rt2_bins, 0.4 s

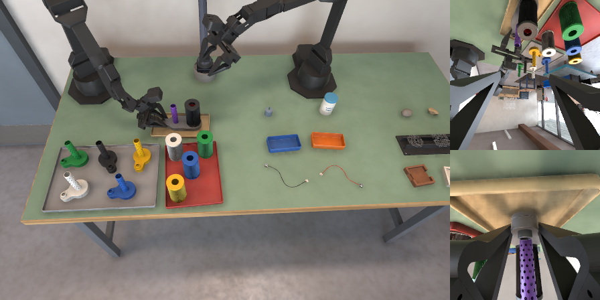R 285 -157 826, 2 68 -73, -100 4 1, 31. L 263 3 1075, 30 -66 -69, 91 41 1, 66. Camera 1017 3 1725, -55 5 -83, 6 100 3

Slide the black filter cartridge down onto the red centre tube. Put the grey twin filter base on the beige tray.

0 130 130 124 131 128 125 173 128 128 128 128 128 128 0
